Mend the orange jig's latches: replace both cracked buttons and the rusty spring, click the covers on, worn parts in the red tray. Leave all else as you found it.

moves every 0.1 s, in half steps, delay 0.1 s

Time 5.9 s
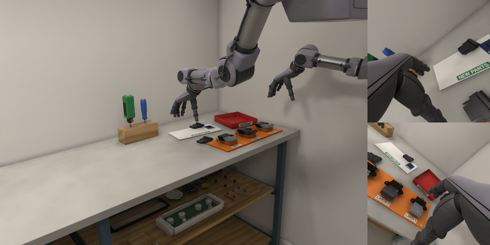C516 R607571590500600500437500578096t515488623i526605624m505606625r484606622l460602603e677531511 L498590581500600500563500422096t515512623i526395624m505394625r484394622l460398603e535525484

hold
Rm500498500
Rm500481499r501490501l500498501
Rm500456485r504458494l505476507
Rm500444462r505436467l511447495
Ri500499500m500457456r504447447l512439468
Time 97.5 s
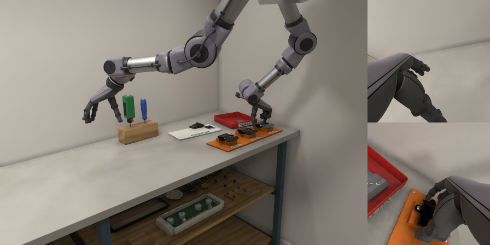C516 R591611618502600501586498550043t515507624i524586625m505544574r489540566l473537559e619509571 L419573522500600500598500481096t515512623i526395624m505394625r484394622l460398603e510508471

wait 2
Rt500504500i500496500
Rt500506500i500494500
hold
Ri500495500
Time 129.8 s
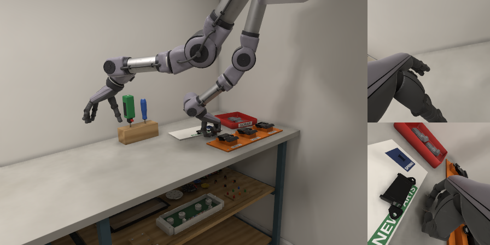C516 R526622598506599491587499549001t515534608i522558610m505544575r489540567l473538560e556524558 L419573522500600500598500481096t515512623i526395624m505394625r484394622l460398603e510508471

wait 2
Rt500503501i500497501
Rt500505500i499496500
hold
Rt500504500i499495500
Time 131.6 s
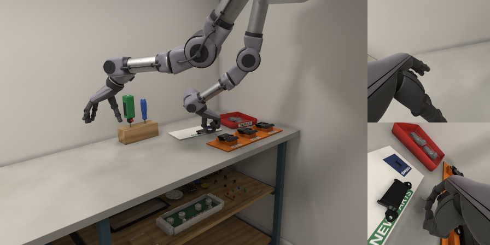C516 R526616598506599491587499549000t515539608i521552610m505544568r489541560l473538555e561525557 L419573522500600500598500481096t515512623i526395624m505394625r484394622l460398603e510508471

R571456515500500507500
R589478517501500510500
R600494519502500511500m500501499r500501499l500501499
R600502519501500513500
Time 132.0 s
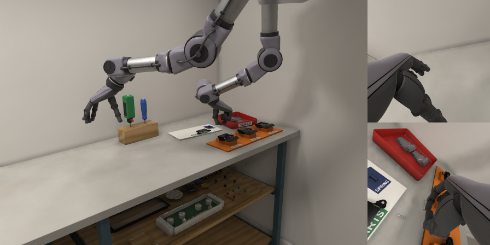C516 R542608602500600492587503549000t515539608i521552610m505544565r488542558l473538553e582525558 L419573522500600500598500481096t515512623i526395624m505394625r484394622l460398603e510508471

R598502518501500513500
R602500519501500513500
R602500519501500513500
R600500519503500514500
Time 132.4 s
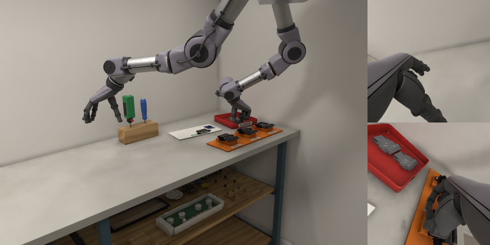C516 R564609606491599494586511549000t515539608i521552610m505545565r488542557l472539553e606518563 L419573522500600500598500481096t515512623i526395624m505394625r484394622l460398603e510508471

R597502520501500513500
R595502519501500510500
R582504517502500508500
R562510511
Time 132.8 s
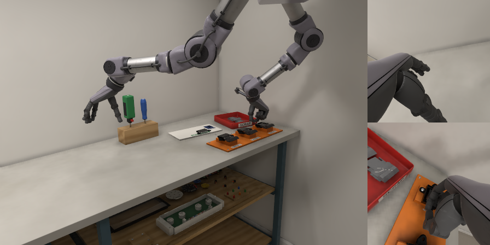C516 R584609610482598495585518549000t515539608i521552610m505545565r488542557l472539553e624506569 L419573522500600500598500481096t515512623i526395624m505394625r484394622l460398603e510508471

R534512506
R513506501499502502500
hold
R500500500500500500500
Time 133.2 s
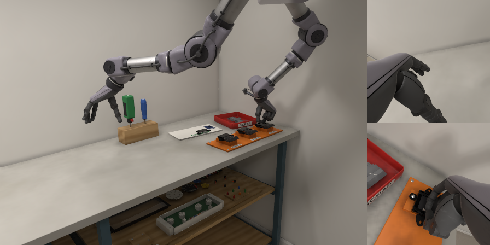C516 R591611611480598495585520549000t515539608i521552610m505545565r488542557l472539553e629502570 L419573522500600500598500481096t515512623i526395624m505394625r484394622l460398603e510508471

hold
hold
R498506499501500498500
R498512499
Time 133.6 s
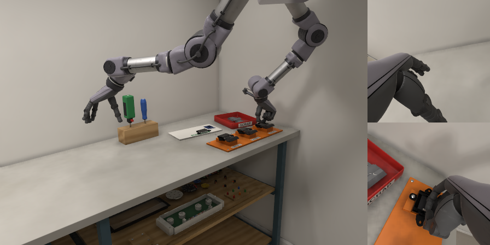C516 R591611611480598495585520549000t515539608i521552610m505545565r488542557l472539553e629502570 L419573522500600500598500481096t515512623i526395624m505394625r484394622l460398603e510508471

R499512497
R501508498
R501506498
hold
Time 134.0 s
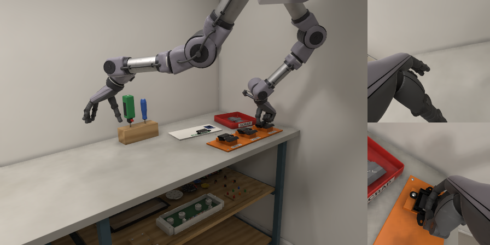C516 R591613611481598495585519549000t515539608i521552610m505545565r488542557l472539553e627504569 L419573522500600500598500481096t515512623i526395624m505394625r484394622l460398603e510508471

R501502498
R502502497
R502502497t501504499i500496497
R501504498
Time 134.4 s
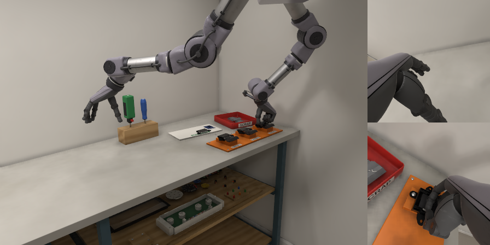C516 R591613610481598495585519549000t515539608i521552610m505545565r488542557l472539553e627504568 L419573522500600500598500481096t515512623i526395624m505394625r484394622l460398603e510508471

R501504498
hold
hold
Rt501502500i500498499
Rt500500501i500499500
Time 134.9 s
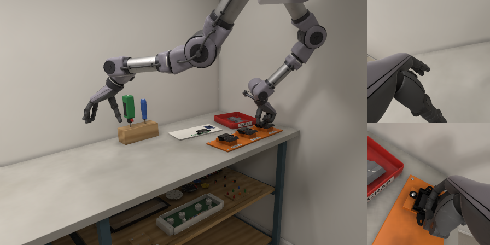C516 R591613610481598495585519549000t515539608i521552609m505545565r488542557l472539553e627504568 L419573522500600500598500481096t515512623i526395624m505394625r484394622l460398603e510508471

Rt500499500i500501500
hold
Rt500498500i500502500
Rt500498500i500503500
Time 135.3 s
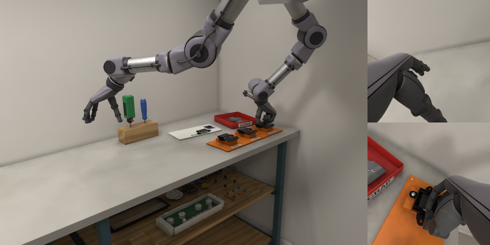C516 R591613610481598495585519549000t515539608i521552609m505545565r488542557l472539553e627504568 L419573522500600500598500481096t515512623i526395624m505394625r484394622l460398603e510508471

Rt500495501i501506501
Rt500494501
Ri500506502
Rt499495501i500505502
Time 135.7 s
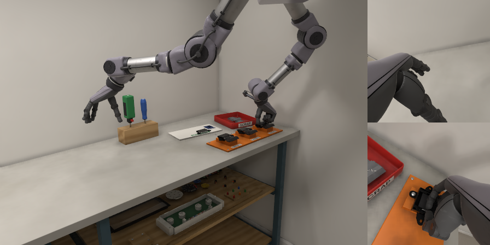C516 R591613610481598495585519549000t516536608i522555608m505545565r488542557l472539553e627504568 L419573522500600500598500481096t515512623i526395624m505394625r484394622l460398603e510508471

hold
Rt499499500
Rt500503500i500504502
hold
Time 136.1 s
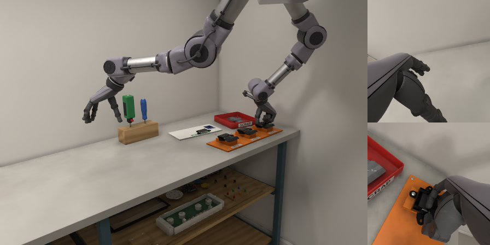C516 R591613610481598496585519549004t515532608i522556609m505545565r488542557l472539553e627504568 L419573522500600500598500481096t515512623i526395624m505394625r484394622l460398603e510508471

R501500498
R501496498t500502500
R494488498i500503502
R479476499500500500500
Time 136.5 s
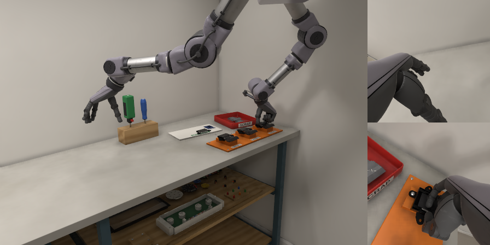C516 R591613610481598495585519549002t515535608i522559610m505545565r488542557l472539553e627504568 L419573522500600500598500481096t515512623i526395624m505394625r484394622l460398603e510508471

R452476497500500496500i500499499m500499504r500499503l500499503
R423486493498500492500t500499500m500499507r500499505l500499504
R401494488498500489500m500499507r500499505l500499505
R395498489497502486500m500500505r500499505l500499504
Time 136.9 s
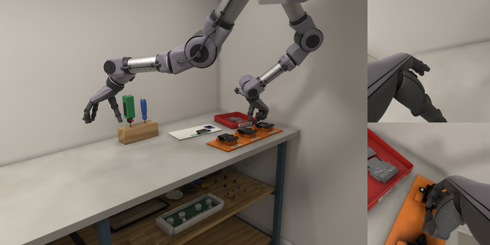C516 R579608609485599495586516549001t515535608i522559610m505544569r488541561l473538556e624507568 L419573522500600500598500481096t515512623i526395624m505394625r484394622l460398603e510508471

R398502489498502484500m500500503r500499504
R398502489498500484500m500500502
R396500487498500484500l500500501
R398500489498502484500m500500501
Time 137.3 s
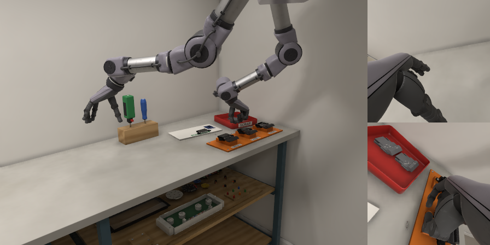C516 R557609606496600493587507548001t515535608i522559610m505543574r489540565l473537559e603519564 L419573522500600500598500481096t515512623i526395624m505394625r484394622l460398603e510508472

R398508489499502487500
R408524491499500490500
R435536494498500492500
R464542496
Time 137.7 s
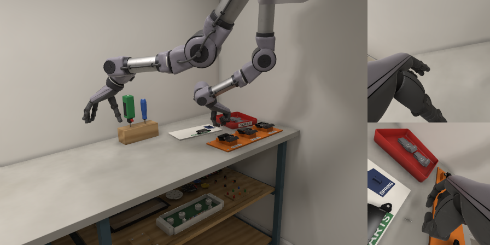C516 R536612604506600492588499547001t515535608i522559610m505543574r489540566l473538560e577525561 L419573522500600500598500481096t515512623i526395624m505394625r484394622l460398603e510508471

R491534499
R501516498
R500504500
hold
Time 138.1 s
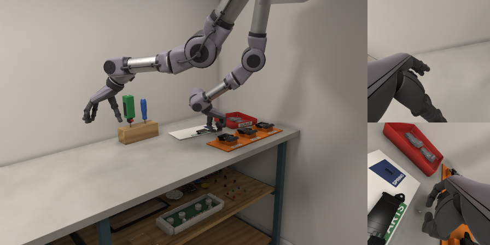C516 R534617604506599492588498547001t515535608i522559610m505543574r489540566l473538560e566525561 L419573522500600500598500481096t515512623i526395624m505394625r484394622l460398603e510508471

hold
hold
R498514506500494500500
R498526511501488498500
R497522508
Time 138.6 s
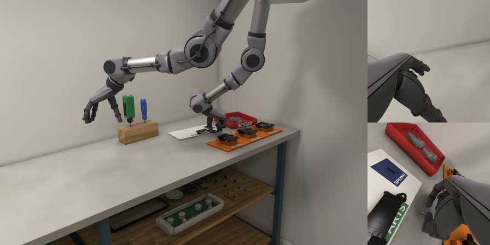C516 R534620605507599492587498550001t515535608i522559610m505543574r489540566l473538560e566525561 L419573522500600500598500481096t515512623i526395624m505394625r484394622l460398603e510508471

R499514502
R500508500
R498506499
hold
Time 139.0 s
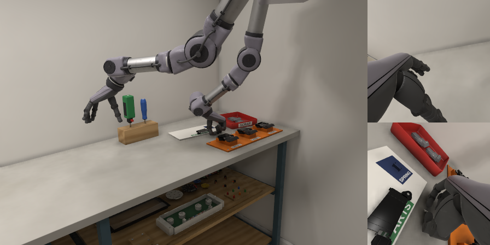C516 R534622605508599493586497552001t515535608i522559609m505543574r489540566l473538560e562524561 L419573522500600500598500481096t515512623i526395624m505394625r484394622l460398603e510508471

Rt501499501i500500501
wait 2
Rt501502501i500498501
Rt501504501i500496501
hold
Rt500503501i500496501
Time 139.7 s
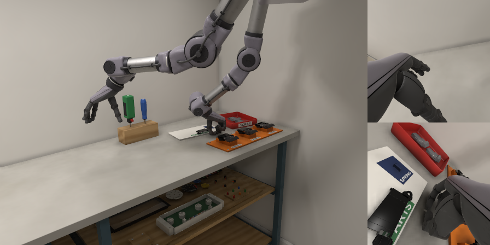C516 R533622605507599493586497552000t516538608i522555609m505543574r489540566l473538560e562524561 L419573522500600500598500481096t515512623i526395624m505394625r484394622l460398603e510508471

Rt500503500i500496500
Ri500496500
Rt500499500i500500501
Rt500501499i500498499m500500499l500500499
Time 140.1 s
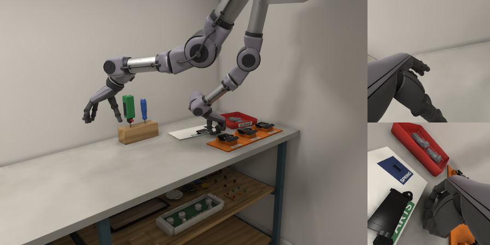C516 R533622605507599493586497552000t516540608i521552609m505543574r489540566l473538560e562524561 L419573522500600500598500481096t515512623i526395624m505394625r484394622l460398603e510508471

Rt501503498i500497498m500500497r500500497l500500497
hold
R502502497m500500497r500500497
R502498497m500500497r500500497l500500498
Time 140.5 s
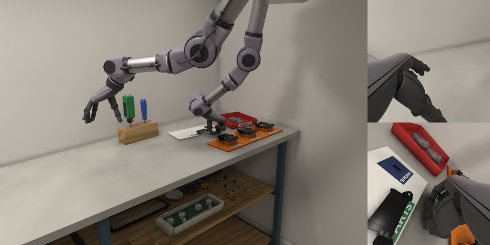C516 R533622605507599493586497552000t516539608i521552609m505544572r489540563l473538557e562524561 L419573522500600500598500481096t515512623i526395624m505394625r484394622l460398603e510508471

R501494498
R500490500m500500497r500500497l500500498
R500478500
R501462498m500500497r500501498l500501498
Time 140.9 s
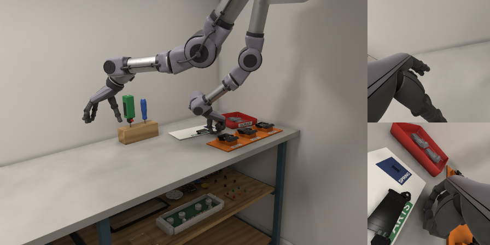C516 R533621605507599493586497552000t516539608i521552609m505544568r489540560l473538555e563525561 L419573522500600500598500481096t515512623i526395624m505394625r484394622l460398603e510508471

R517450504502500501500
R542446508504500500500
R570458514507502500500m500501498r500501499l500501499
R588478514510504499500
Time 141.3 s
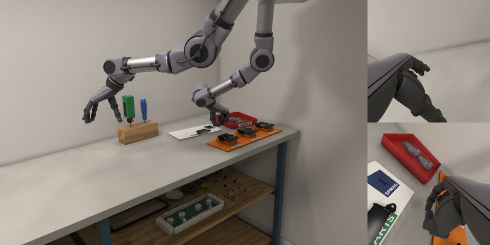C516 R539610606507600495586497552000t516539608i521552609m505544566r488541558l473539553e575525561 L419573522500600500598500481096t515512623i526395624m505394625r484394622l460398603e510508471

R597494515510504499500
R597500515512502500500
R598500518513504499500
R601500518514504497500
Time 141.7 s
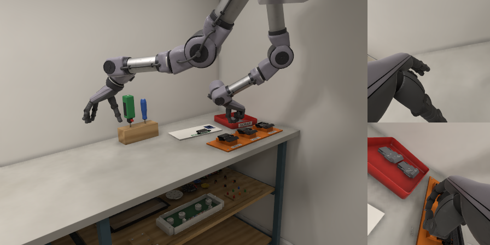C516 R560608610507600503587493549000t516539608i521552609m505545564r488542558l472539553e594522562 L419573522500600500598500481096t515512623i526395624m505394625r484394622l460398603e510508471

R599500517514504500500
R599500517514504500500
R598500518513504499500
R592502517510502499500
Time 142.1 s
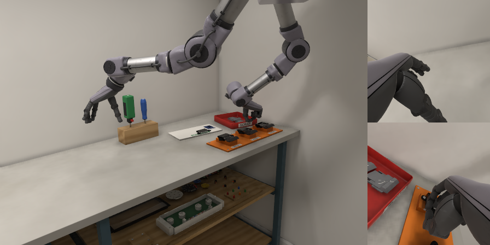C516 R582608614508599513588487545000t516539608i521552609m505545564r488542558l472539553e610516563 L419573522500600500598500481096t515512623i526395624m505394625r484394622l460398603e510508471

R581506515507502500500
R560510510506502499500
R532510506503500499500
R513506501
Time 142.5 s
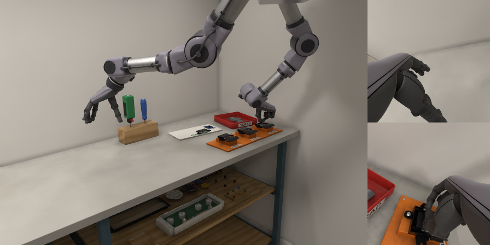C516 R597610617508598518589484543000t516539608i521552609m505545564r488542558l472539553e618511565 L419573522500600500598500481096t515512623i526395624m505394625r484394622l460398603e510508471

R504502500
hold
hold
R500506500
R498512499
